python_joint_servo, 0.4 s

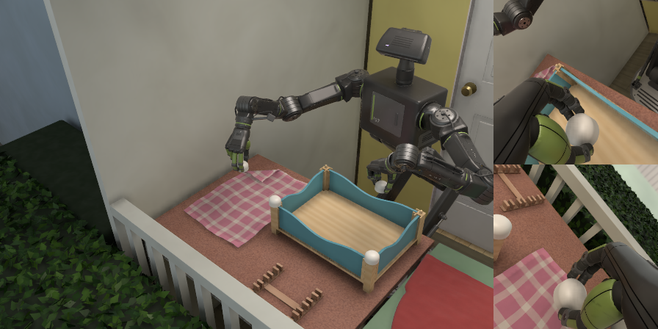R joints 78 17 -35 55 55 -82 -12, 680 -156 230, 3 3 -100, 84 55 4, 37, tips 15 19 124, 24 70 125, 5 71 125, -10 43 56, -22 41 51. L joints 68 63 -44 105 121 -96 -54, 377 246 234, 0 -4 -100, 20 98 -4, 36, tips 15 -19 124, 24 -70 125, 6 -70 125, -10 -43 56, -22 -42 51. Torso joints 358. Base. Camera 1439 1123 1281, -42 -70 -58, -83 56 -6
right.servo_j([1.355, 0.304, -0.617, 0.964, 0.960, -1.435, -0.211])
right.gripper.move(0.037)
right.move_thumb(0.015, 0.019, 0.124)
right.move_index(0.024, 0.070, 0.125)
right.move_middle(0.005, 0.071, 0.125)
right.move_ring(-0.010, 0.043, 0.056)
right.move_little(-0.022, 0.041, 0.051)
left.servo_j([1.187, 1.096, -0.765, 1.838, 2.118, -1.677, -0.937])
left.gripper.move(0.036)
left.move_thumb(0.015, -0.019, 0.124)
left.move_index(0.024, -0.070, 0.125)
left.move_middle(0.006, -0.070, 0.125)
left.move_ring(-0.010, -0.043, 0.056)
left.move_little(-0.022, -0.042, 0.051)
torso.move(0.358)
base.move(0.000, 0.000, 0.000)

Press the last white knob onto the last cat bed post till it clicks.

right.servo_j([1.355, 0.304, -0.617, 0.960, 0.959, -1.434, -0.213])
right.gripper.move(0.022)
right.move_thumb(0.016, 0.041, 0.119)
right.move_index(0.023, 0.059, 0.123)
right.move_middle(0.006, 0.060, 0.122)
right.move_ring(-0.011, 0.043, 0.056)
right.move_little(-0.021, 0.042, 0.052)
left.servo_j([1.009, 1.509, -0.675, 1.931, 2.280, -1.576, -1.067])
left.gripper.move(0.022)
left.move_thumb(0.017, -0.040, 0.119)
left.move_index(0.022, -0.060, 0.122)
left.move_middle(0.006, -0.058, 0.121)
left.move_ring(-0.010, -0.044, 0.055)
left.move_little(-0.021, -0.041, 0.051)
